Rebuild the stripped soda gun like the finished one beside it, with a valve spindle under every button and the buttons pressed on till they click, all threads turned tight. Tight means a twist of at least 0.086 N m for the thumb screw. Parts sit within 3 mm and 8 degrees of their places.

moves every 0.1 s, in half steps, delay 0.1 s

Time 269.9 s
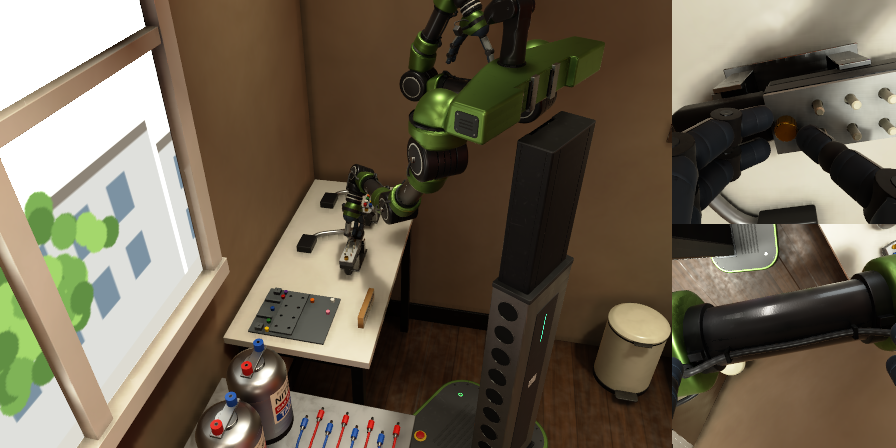C535 R595661677500600500429500571126t500425646i512574647m488574647e561685706 L502827691501600503451503413014t500516646i512485646m488485646e537750625

Lt500501500i500504500m500504500
Lt500501500i500504501m500504501
L502500500500502500500i500504500m500499500
L502500500500510500500i500505500
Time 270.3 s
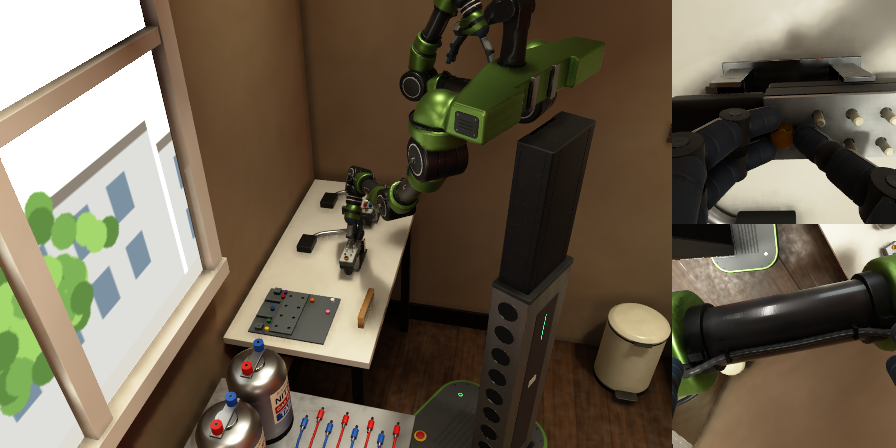C535 R595660677500600500429500571126t500425646i512574647m488574647e561686706 L502828691501600503460503408009t500515646i512490647m488489647e536749626

L501500498500548500500t500496499i500502499m500503499
L501500498500590500500t500490496i500506497m500508497
L499502496500624500500t500484493i500509495m500513496
L499502496500640500500t500483492i500510495m500513495
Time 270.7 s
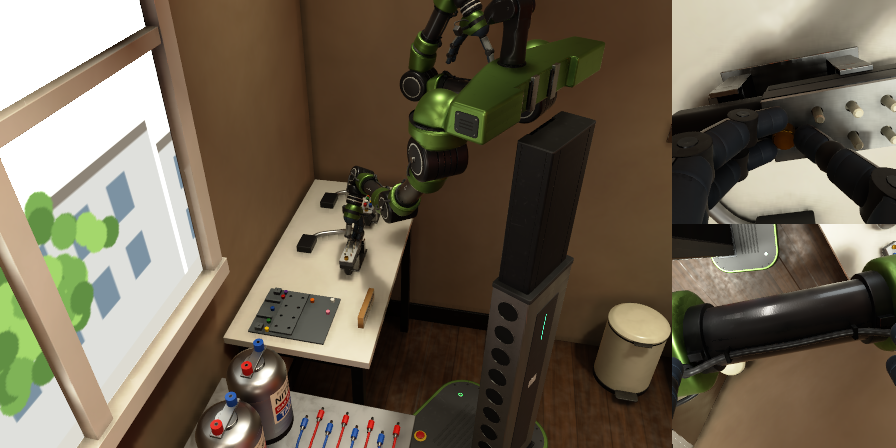C535 R595661677500600500429500571126t500425646i512574647m488574647e561686706 L502828691502600502441503419005t500514646i512494646m488490646e538751624

L499500496500646500500
L500500498500644502500i500502499
L501500496500622502500i500502499
L501500496503594503500
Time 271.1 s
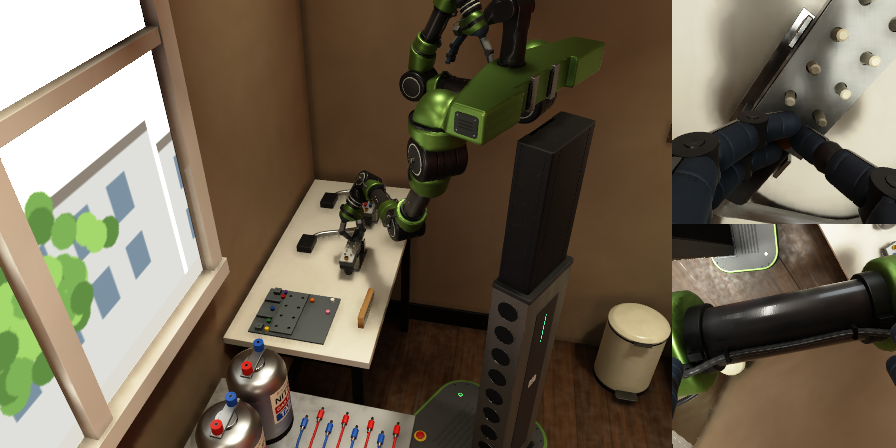C535 R594660677500600500429501571126t500425646i512574647m488574647e561686706 L501829691504600500401504484000t500512644i512501642m488491646e542760612

L503500495500558502500
L503500495500530502500
hold
hold
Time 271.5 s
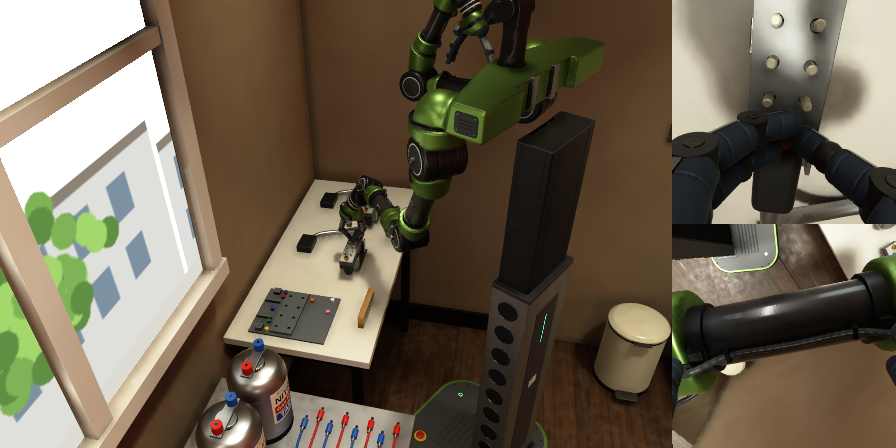C535 R594661677500600500429500571126t500425646i512574647m488574647e561686707 L501829691503600499403503525000t500512644i512501642m488492646e544763605

hold
hold
L503490497t500492497i500502500m500506498
L504480499500500500500t500499500i500501500m500501500
L504474499t500502500i500498500m500498500
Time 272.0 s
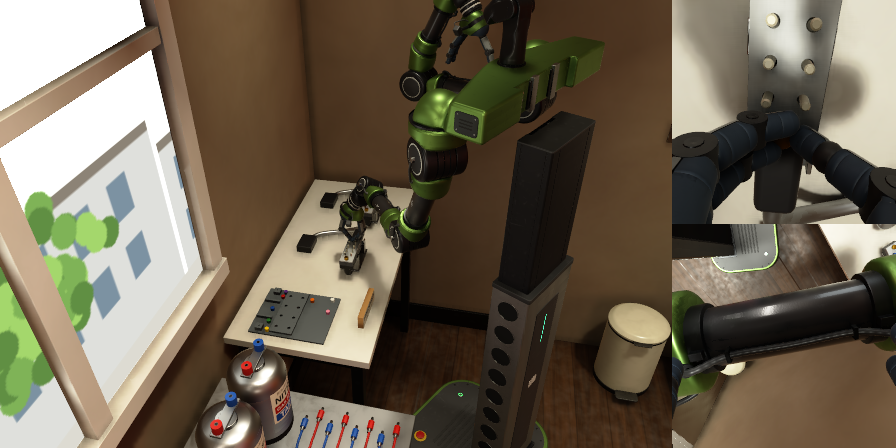C535 R594661677500600500429500571126t500425646i512574647m488574647e561686707 L501828691502600499404502526000t500512644i512501642m488492646e544764605

L503474497t500500499i500499500m500500499
L500472494t500506500i500488502m500493500
L495468487t500504501i500486503m500492501
L487474464t500504501i500486503m500493501
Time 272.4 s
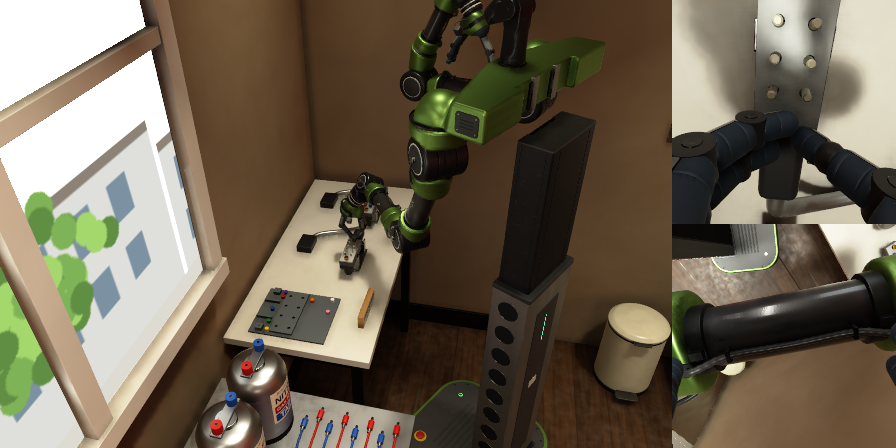C535 R595660677500600500429500571126t500425646i512574647m488574647e561685706 L501824691502600499404502526002t500514644i512498643m488490646e544764604

L478482439500498500500i500491502
L469492409500496500500
L463496386500494500500i500497501
L459498370501492498500
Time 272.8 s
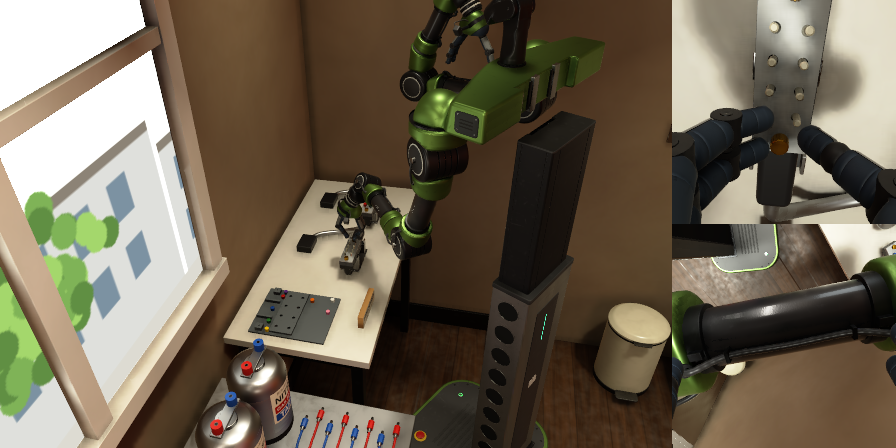C535 R595661677500600499429501571126t500425646i512574647m488574647e561686707 L498821683502600499403502526016t500517645i512485646m488484647e545766597

L455498365500492500500
L455498365500492500500
L456500367500492500500
L456500367500492500500
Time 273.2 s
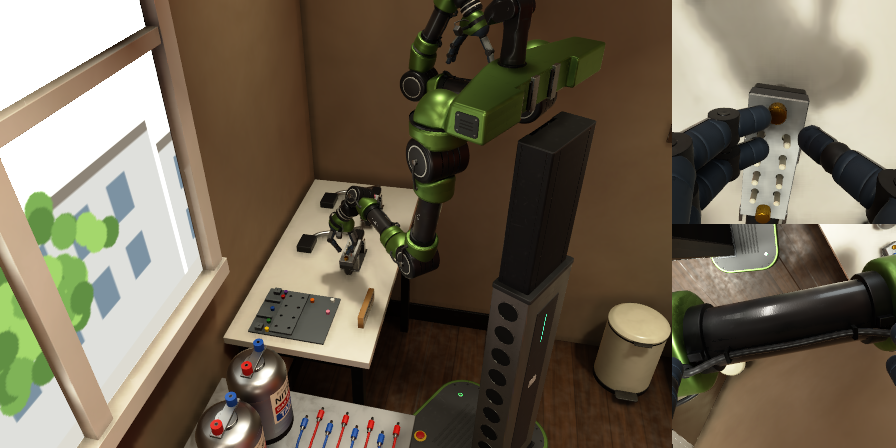C535 R595660677500600500429500571126t500425646i512574647m488574647e561686707 L491821662503600500402503521017t500518645i512483646m488483647e548770582

L456500367500492500500
L460498376500494500500
L464500390500494500500
L475504418
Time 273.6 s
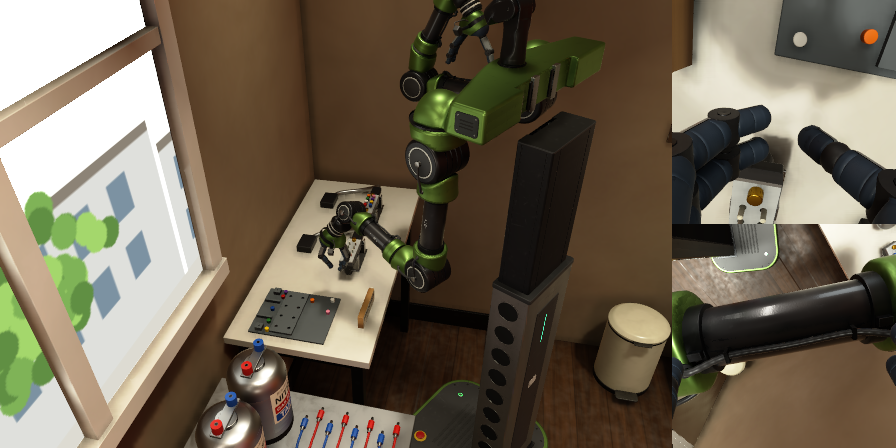C535 R594660677500600500429500571126t500425646i512574647m488574647e561686707 L484821640503600501402503517017t500518645i512483646m488483647e554772570

L483510442498496500500
L492508469
hold
hold
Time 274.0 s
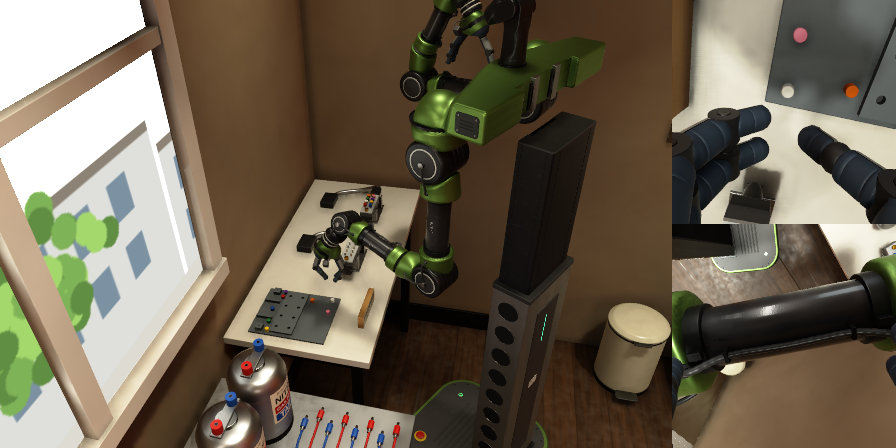C535 R594660677500600500429500571126t500425646i512574647m488574647e561686707 L480822629504600501401504515017t500518645i512483646m488483647e558772566

hold
hold
R503500497 L501500498
R503508497e500512500 L502508500e499510502
R503524497e500528500 L502524500e499526502
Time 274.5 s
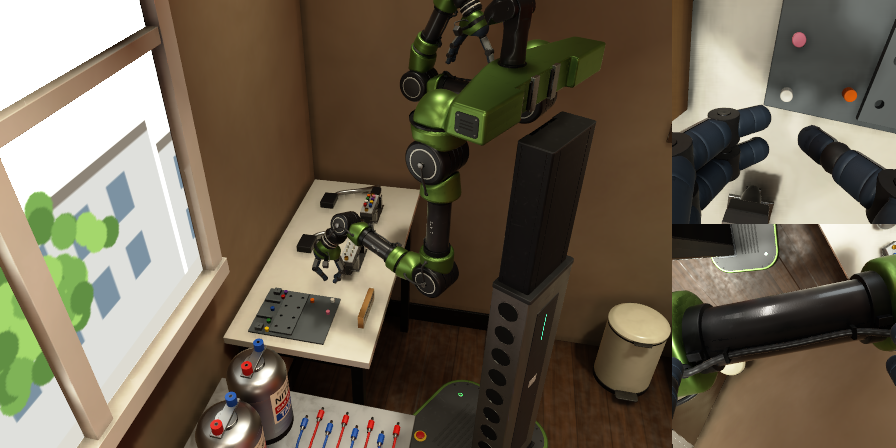C535 R594661677500600500429500571126t500425646i512574647m488574647e561686707 L480823628503600500401503515017t500518645i512483646m488483647e558772566

R502544500e500548500 L502544500e499542502
R502560500e502564500 L500560500e499552502
R502566500e502570500 L500566500e499554502
R501562498e502564500 L500560498e499554502
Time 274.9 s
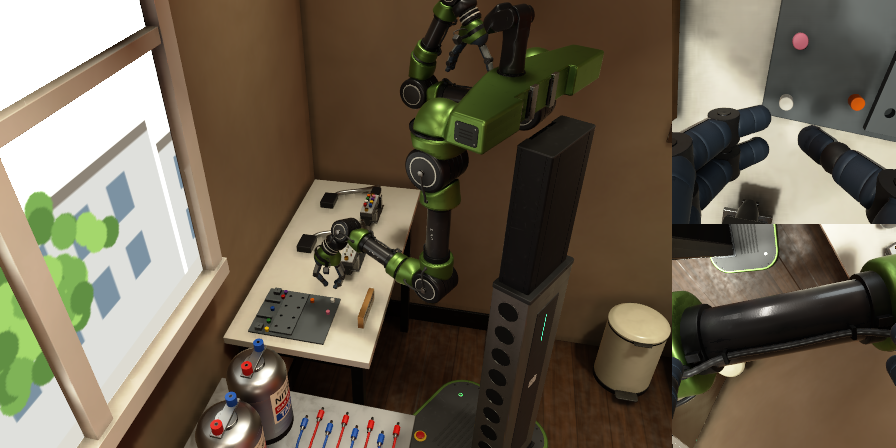C535 R594668677500600500429500571126t500425646i512574647m488574647e561692706 L480830628503600500401503515017t500518645i512483646m488483647e558777566

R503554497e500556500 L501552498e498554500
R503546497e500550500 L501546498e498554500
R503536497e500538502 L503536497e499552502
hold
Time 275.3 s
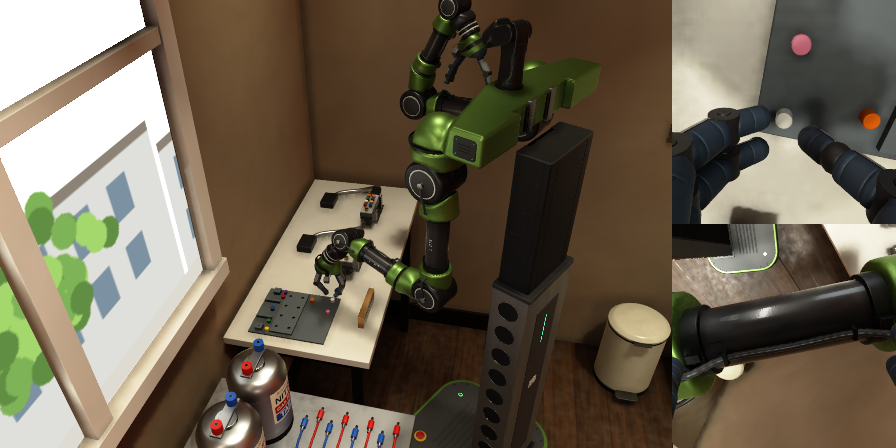C535 R594677677500600500429500571126t500425646i512574647m488574647e561702706 L480839628503600500401503515017t500518645i512483646m488483647e558786566

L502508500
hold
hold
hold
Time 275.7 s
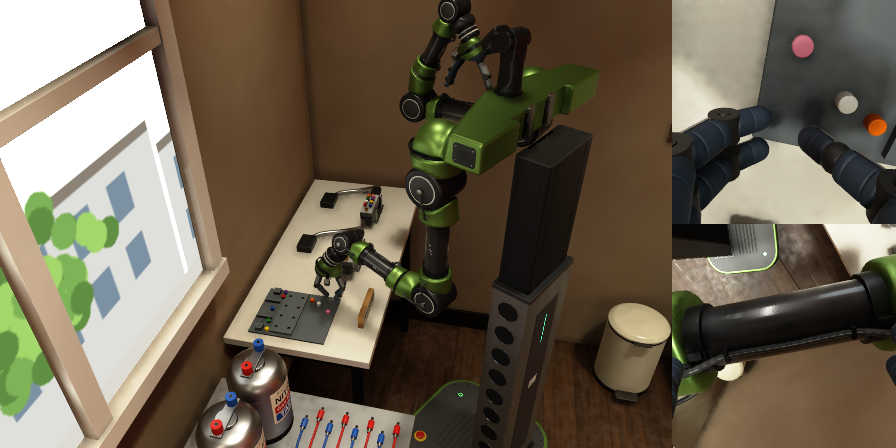C535 R594679677500600500429500571126t500425646i512574647m488574647e561704707 L480841628503600500401503515017t500518645i512483646m488483647e558790566

L497486497
L488476495
L464476489
L441486480
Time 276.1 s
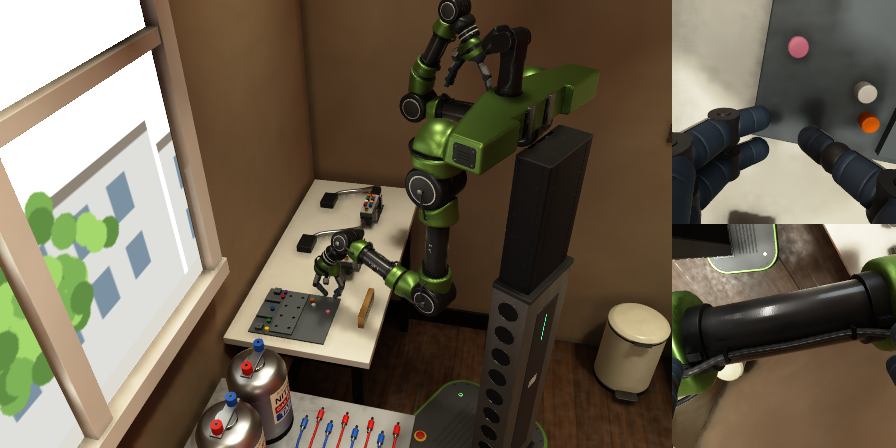C535 R594679677500600500429500571126t500425646i512574647m488574647e561704707 L479839628503600500401503515017t500518645i512483646m488483647e558790566

L426500476
L421512473
L439528478
L461536485
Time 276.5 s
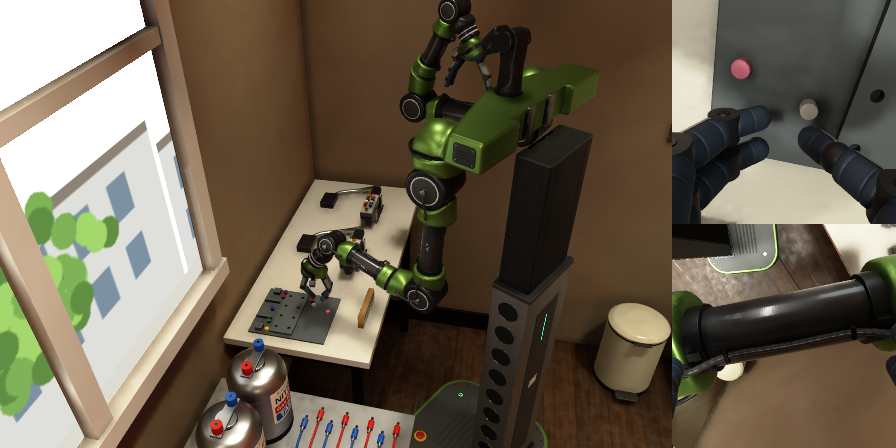C535 R594679677500600500429500571126t500425646i512574647m488574647e561704707 L467839624504600500401504515017t500518645i512483646m488483647e553790570

L483530492
hold
hold
L502500500502500500500
